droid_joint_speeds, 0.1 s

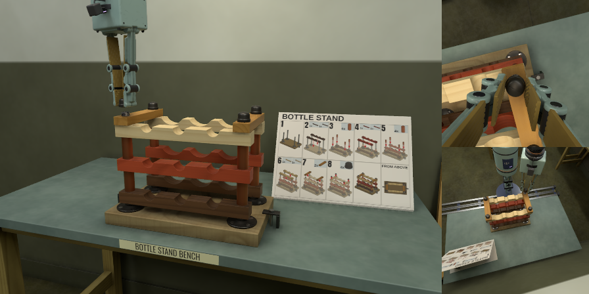R joints -4 29 118 -1 33 -154, 675 46 341, 0 -1 -100, 37 93 -1, 31. Torso joints 238. Base. Camera -90 -447 412, 93 28 -23, 29 -96 0

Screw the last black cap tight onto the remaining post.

[0.00, 0.00, 0.00, 0.00, 0.00, 0.00, 0.88, 0.000, 0.000, 0.000, 0.00]
